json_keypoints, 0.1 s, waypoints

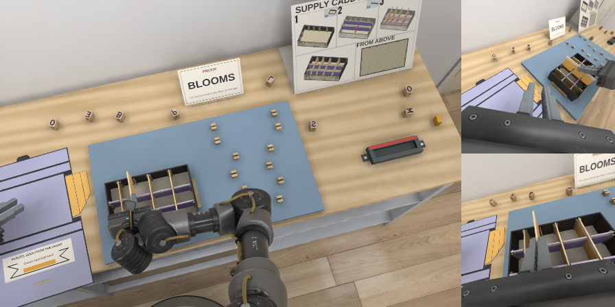R 490 -75 930, 82 -7 -57, -9 -100 0, 2. L 529 187 1038, 47 -67 -57, -82 -57 0, 14. Base. Camera 96 -232 2072, 35 -12 -93, -32 -95 -1
{"right": {"points": [391.6, -65.9, 998.7, 490.9, -63.5, 930.4, 489.0, -85.6, 930.5]}, "left": {"points": [472.0, 268.2, 1106.0, 514.6, 177.7, 1037.5, 542.6, 197.2, 1037.6]}, "base": [0.0, 0.0, 0.000]}

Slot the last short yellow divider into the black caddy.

{"right": {"points": [391.8, -66.5, 992.0, 490.6, -63.6, 923.3, 489.2, -83.6, 923.3]}, "left": {"points": [471.9, 267.8, 1106.4, 514.8, 177.6, 1037.7, 542.7, 197.4, 1037.6]}, "base": [-0.3, 0.0, 0.000]}
